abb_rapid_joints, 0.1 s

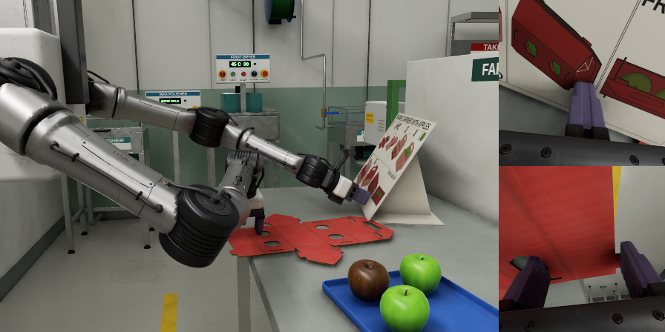R joints 55 17 -74 100 63 -85 -18, 451 35 867, -3 26 -96, -100 -6 1, 81. L joints 75 15 -104 43 19 -27 -93, 827 176 894, 89 -1 -46, -1 -100 1, 0. Torso joints 343. Base. Camera 337 -967 1209, 14 97 -18, 99 -14 -2
T_ROB_R: MoveAbsJ [55.1,17.3,-73.8,99.9,63.4,-84.7,-17.9], vmax, fine, tool0;
T_ROB_R: g_MoveTo 80.9;
T_ROB_L: MoveAbsJ [74.8,14.8,-103.5,43.2,18.6,-26.8,-93.4], vmax, fine, tool0;
T_ROB_L: g_MoveTo 0.0;
Set_torso [342.6];
Set_base [0.0,0.0,0.0];

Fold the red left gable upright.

T_ROB_R: MoveAbsJ [55.1,17.1,-74.0,99.6,63.4,-84.7,-18.4], vmax, fine, tool0;
T_ROB_R: g_MoveTo 79.9;
T_ROB_L: MoveAbsJ [74.6,15.8,-103.0,46.0,16.2,-28.4,-92.0], vmax, fine, tool0;
Set_base [0.0,0.1,0.0];
